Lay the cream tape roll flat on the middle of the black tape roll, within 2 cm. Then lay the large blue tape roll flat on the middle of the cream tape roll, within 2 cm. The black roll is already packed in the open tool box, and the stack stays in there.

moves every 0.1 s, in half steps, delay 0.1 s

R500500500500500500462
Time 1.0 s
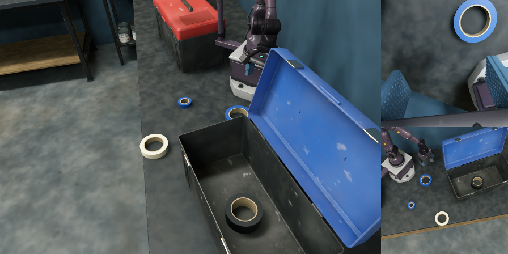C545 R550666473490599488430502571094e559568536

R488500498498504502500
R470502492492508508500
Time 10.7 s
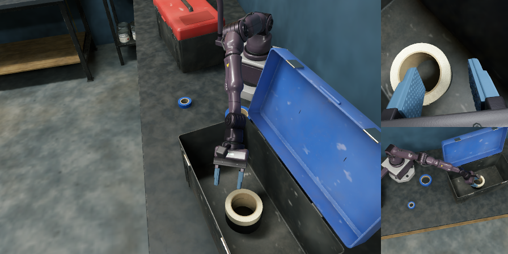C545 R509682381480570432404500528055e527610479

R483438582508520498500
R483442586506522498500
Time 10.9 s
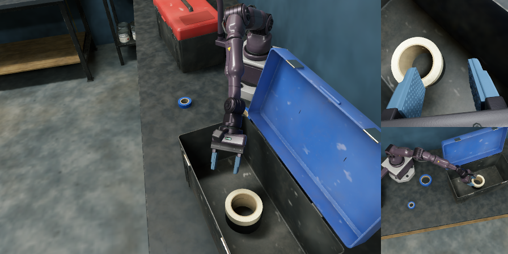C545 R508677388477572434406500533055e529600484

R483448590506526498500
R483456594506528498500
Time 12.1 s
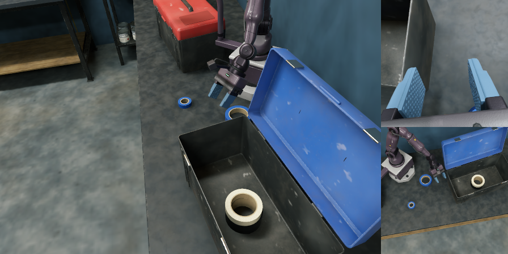C545 R511670451444576467450501586055e553574511

R563556563498520504500
R565560559498518504500
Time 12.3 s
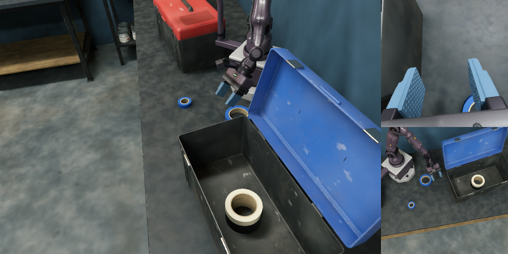C545 R520677460439574472459500591055e555575508

R565562553500516504500
R563566547500514504500
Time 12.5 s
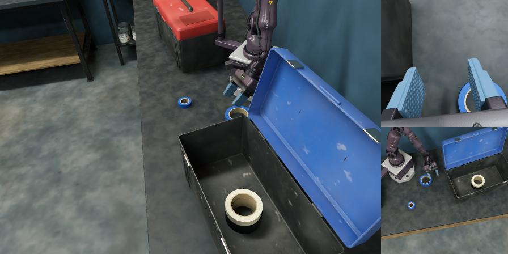C545 R525682464437573475463500593055e558577502

R557570541498512502500
R536566527498508502500
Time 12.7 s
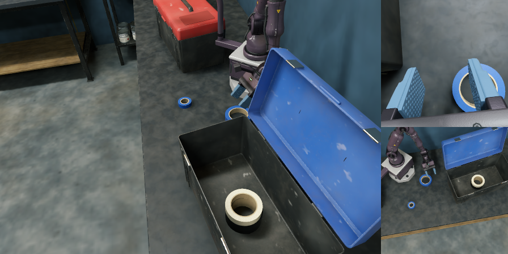C545 R532689469434572478468500595055e562583494

R518554516
R508530506
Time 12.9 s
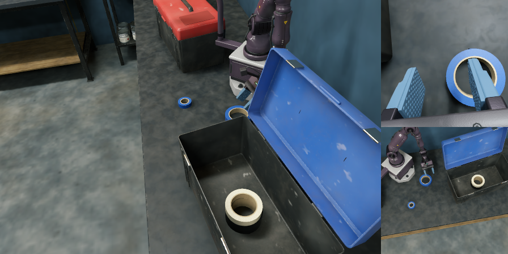C545 R535696472433571479470500595055e564588487

R502510500
hold
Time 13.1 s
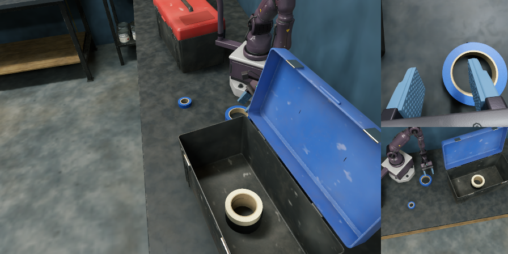C545 R536699472433571479470500595055e564589486

R500500500
R500502500
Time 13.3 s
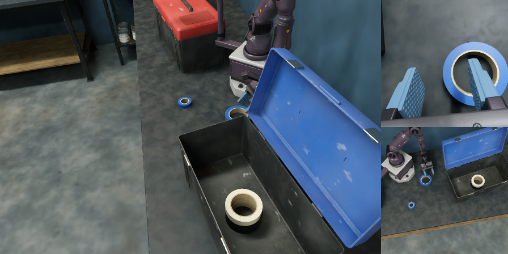C545 R536699472433571479470500595055e564589486

R498522500500498500500
R496542498500496500500
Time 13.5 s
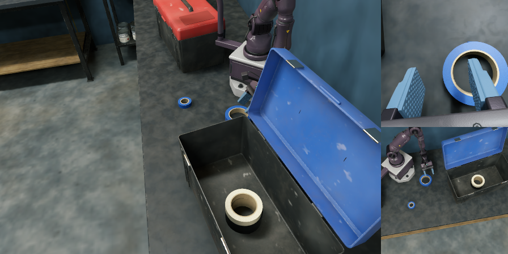C545 R536701472433571478469500595055e564591484

R492554498
R490560498500498500500
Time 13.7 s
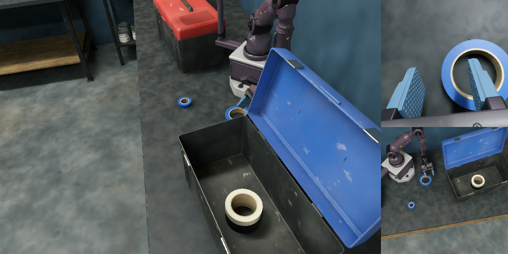C545 R535709472434571477468500595055e564597479

R490554496
R490542496
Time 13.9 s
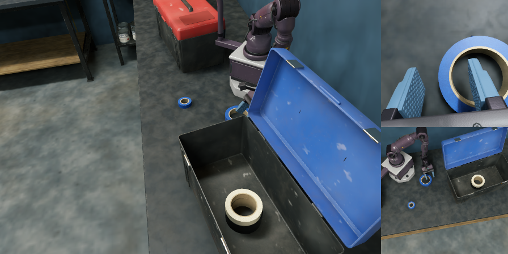C545 R534713472434571477468500595055e564604474

R492528498
R496518498500498498460
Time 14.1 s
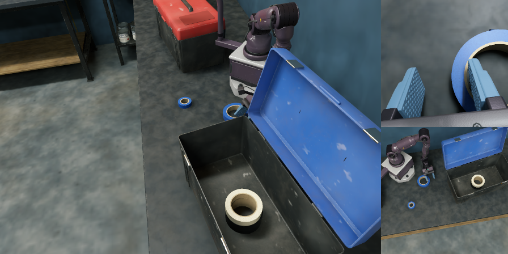C545 R533717471433571477468500595056e563608472

R500510498500498498460
R500508498500500500460
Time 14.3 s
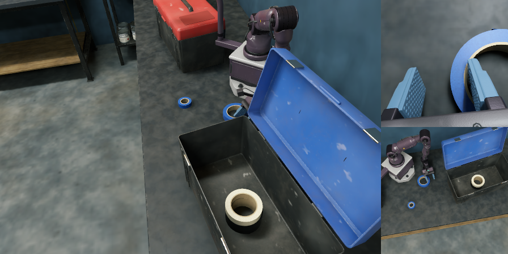C545 R532718471434571477467500594033e563608472

R502506498500500500467
hold
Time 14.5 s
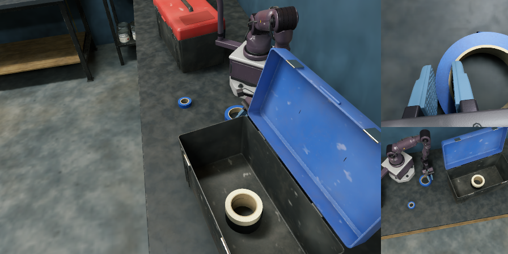C545 R532718471434571477467500594021e563609472

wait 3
R500478498
R496448494500498500500
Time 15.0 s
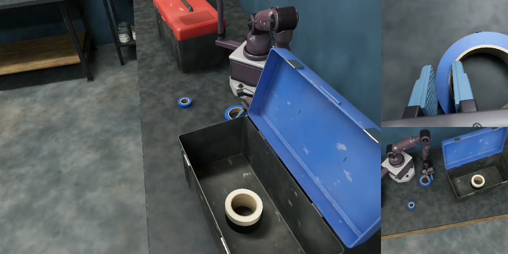C545 R533717471434572477467500594021e563607473

R482422482500492500500
R470408468500484500500
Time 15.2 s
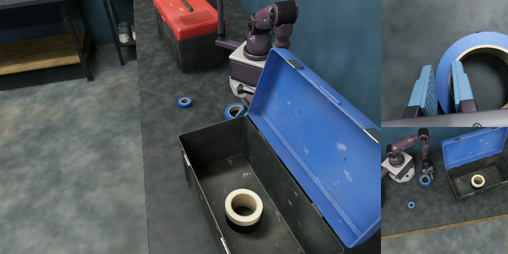C545 R532710470435572476466500594020e561598479

R459406459500478500500
R455410453500474502500
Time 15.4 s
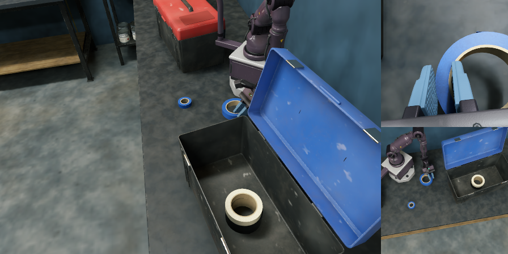C545 R528700466437572471459500591020e558587488

R453414447500472502500
R453416441500472500500
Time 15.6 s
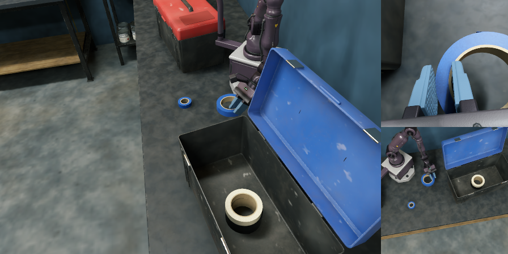C545 R521688459441572463447500585020e556580497

R455418437500470500500
R457420435500466502500
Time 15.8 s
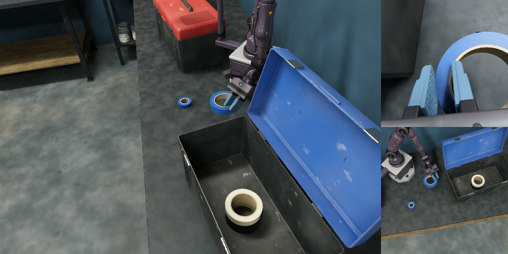C545 R517681454444572458440500580020e554576505

R463424431500464502500
R469430426500462500500
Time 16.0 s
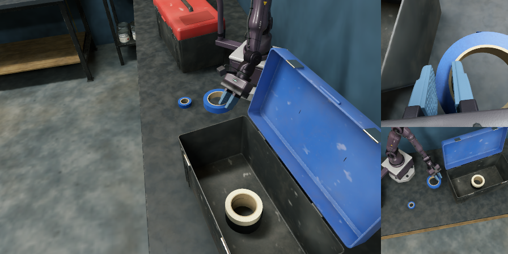C545 R512670444452572450427500569020e553574509

R479438426500462500500
R491446426498462500500
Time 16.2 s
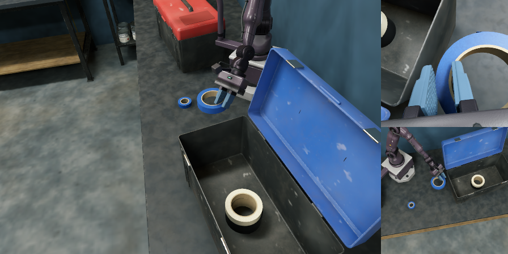C545 R509665438458572445420500560020e552574510

R499458426498462500500
R507466428500462502500
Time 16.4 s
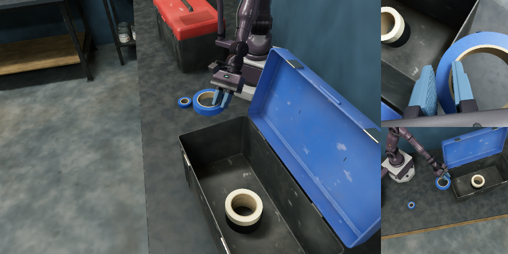C545 R509658428469572438410500544020e549575510

R515476428500462500500
R521488430500462500500
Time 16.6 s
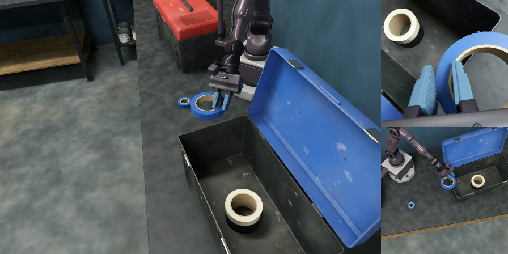C545 R510656422476572435406500534020e546576507

R525496432498462500500
R529502434498462500500
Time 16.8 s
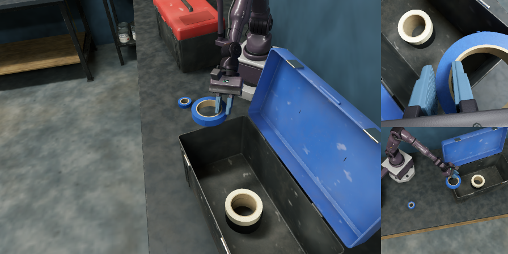C545 R512655414486572432402500520020e541579504

R529510434498462500500
R531514436500462500500
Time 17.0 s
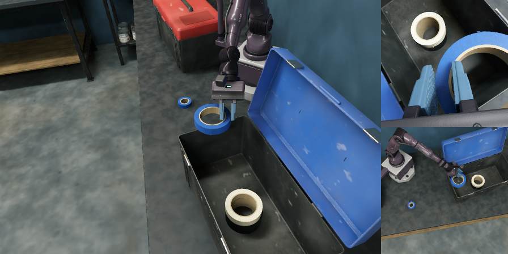C545 R515655407496572430400500505020e537582500

R531518438500464500500
R531524438500464500500
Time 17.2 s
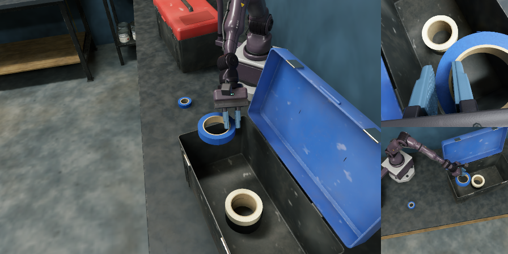C545 R518657400506572431400500490020e534587495

R531530440500462498500
R533532439498462498500e485566442
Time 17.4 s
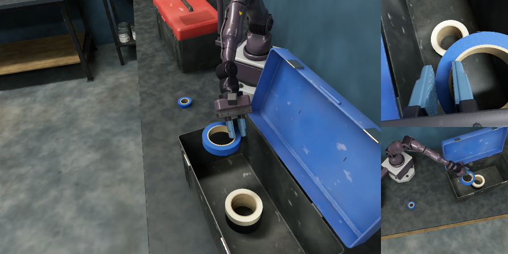C545 R522661391519572433404500473020e532594489

R533540439498462500500e499574436
R533548441500464500500
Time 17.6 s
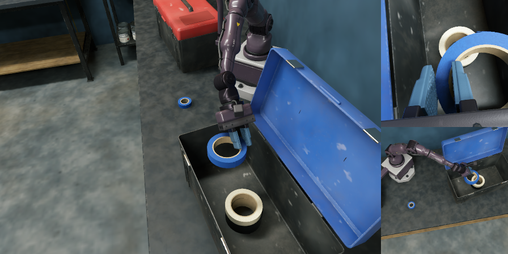C545 R525664386527572435407500462020e531602482

R527552452500472500500
R519548466498482500500
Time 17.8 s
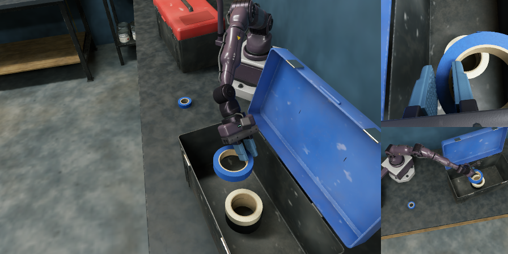C545 R528669380535572440413500450020e531611476

R512530482498492500500
hold
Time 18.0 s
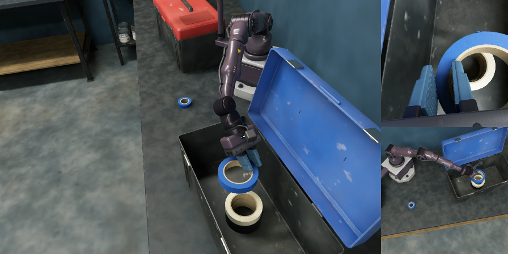C545 R530674377539571442417500445020e531616474

hold
hold
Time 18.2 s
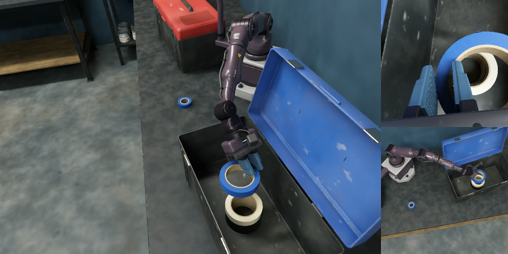C545 R530674377538571441416500445020e531616474

R502526496500496500500
R506554490500494500500
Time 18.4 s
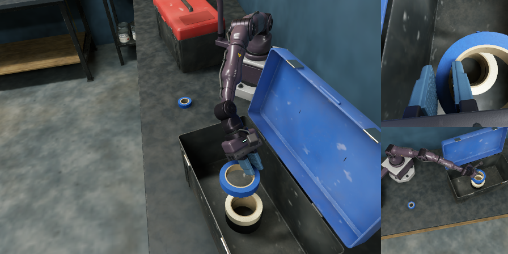C545 R530676376539571442417500444020e531618473

R510570486500494500500
R510574484500496500500
